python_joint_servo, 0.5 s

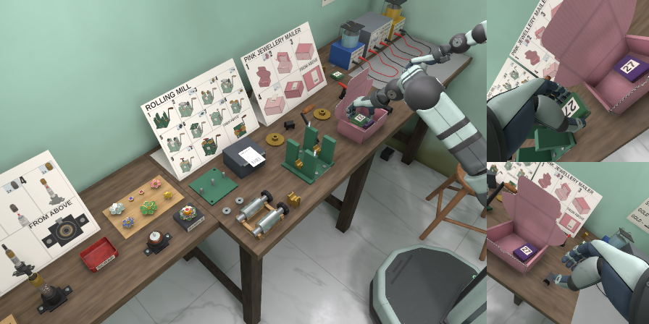R joints 157 17 -17 115 -22 -7 -9, 515 -256 187, 1 34 -94, 100 0 1, 26, tips 13 20 105, 18 59 105, 4 59 105, -10 59 102. L joints 125 7 58 97 57 6 -1, 551 27 147, 0 -1 -100, -100 0 0, 45, tips 12 -10 105, 18 -67 106, 3 -67 105, -10 -67 102. Torso joints 677. Base. Camera 127 1043 996, 49 -48 -72, -71 -70 -2
right.servo_j([2.734, 0.299, -0.292, 2.011, -0.384, -0.120, -0.155])
right.gripper.move(0.026)
right.move_thumb(0.013, 0.020, 0.105)
right.move_index(0.018, 0.059, 0.105)
right.move_middle(0.004, 0.059, 0.105)
right.move_ring(-0.010, 0.059, 0.102)
left.servo_j([2.190, 0.130, 1.007, 1.692, 1.003, 0.097, -0.024])
left.gripper.move(0.045)
left.move_thumb(0.012, -0.010, 0.105)
left.move_index(0.018, -0.067, 0.106)
left.move_middle(0.003, -0.067, 0.105)
left.move_ring(-0.010, -0.067, 0.102)
torso.move(0.677)
base.move(0.000, 0.000, 0.000)

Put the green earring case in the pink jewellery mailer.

right.servo_j([2.718, 0.289, -0.276, 1.997, -0.378, -0.120, -0.139])
right.move_middle(0.003, 0.058, 0.105)
left.servo_j([2.181, 0.140, 0.998, 1.679, 0.991, 0.095, -0.043])
left.gripper.move(0.030)
left.move_thumb(0.014, -0.032, 0.101)
left.move_index(0.016, -0.055, 0.104)
left.move_middle(0.003, -0.061, 0.104)
left.move_ring(-0.010, -0.065, 0.102)
base.move(-0.064, -0.083, 0.005)
